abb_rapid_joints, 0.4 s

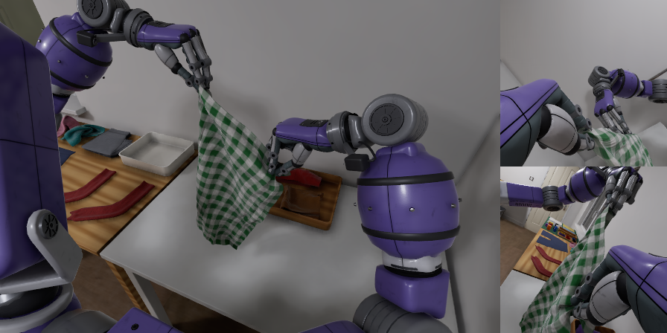R joints 106 53 -26 94 120 -92 -23, 467 -192 1153, 1 39 -92, 25 89 38, 0, tips 14 37 125, 24 48 125, 6 49 125, -10 43 56. L joints 143 29 -62 77 130 -69 -23, 488 -31 1291, 5 -50 -87, -7 86 -50, 0, tips 15 -39 125, 23 -50 125, 8 -49 126, -10 -43 56. Torso joints 342. Base. Camera 84 -318 1468, 71 34 -61, 41 -91 -3
T_ROB_R: MoveAbsJ [105.7,53.2,-26.1,94.5,120.2,-91.7,-23.2], vmax, fine, tool0;
T_ROB_R: g_MoveTo 0.0;
T_ROB_R: Set_thumb [14.0,37.2,124.8];
T_ROB_R: Set_index [23.9,47.8,124.9];
T_ROB_R: Set_middle [5.8,49.5,125.3];
T_ROB_R: Set_ring [-10.1,43.3,55.7];
T_ROB_L: MoveAbsJ [142.6,29.1,-61.6,76.8,129.8,-68.6,-22.9], vmax, fine, tool0;
T_ROB_L: g_MoveTo 0.0;
T_ROB_L: Set_thumb [15.1,-39.3,125.4];
T_ROB_L: Set_index [23.4,-49.7,125.4];
T_ROB_L: Set_middle [8.1,-48.8,126.0];
T_ROB_L: Set_ring [-10.2,-42.9,55.7];
Set_torso [341.9];
Set_base [0.0,0.0,0.0];

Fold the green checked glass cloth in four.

T_ROB_R: Set_thumb [17.0,56.8,117.7];
T_ROB_R: Set_index [21.4,40.2,121.9];
T_ROB_R: Set_middle [5.1,40.2,120.3];
T_ROB_R: Set_ring [-10.0,43.4,55.7];
T_ROB_L: MoveAbsJ [142.6,29.1,-61.5,76.6,129.9,-68.7,-23.0], vmax, fine, tool0;
T_ROB_L: Set_thumb [17.1,-61.3,116.9];
T_ROB_L: Set_index [21.5,-42.0,121.4];
T_ROB_L: Set_middle [5.4,-38.2,120.2];
T_ROB_L: Set_ring [-10.1,-42.1,56.3];
Set_base [0.2,0.0,0.0];
